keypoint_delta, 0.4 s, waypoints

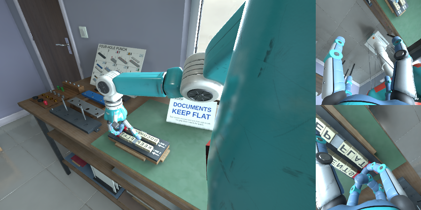R -159 403 441, -2 100 1, -86 -2 51, 73, tips 0 -104 100, 4 0 121, 0 -17 79, -4 0 121. L -203 -11 104, 0 100 0, 50 0 87, 126, tips 0 73 123, 73 0 123, 0 -73 123, -73 0 123. Base. Head -60 32. Camera 467, 0 53 85, 100 0 0

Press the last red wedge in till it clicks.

R501507501501498500509502496t500499500i504500503m500500500r497500503 L498501504501500498501500499 B500500500
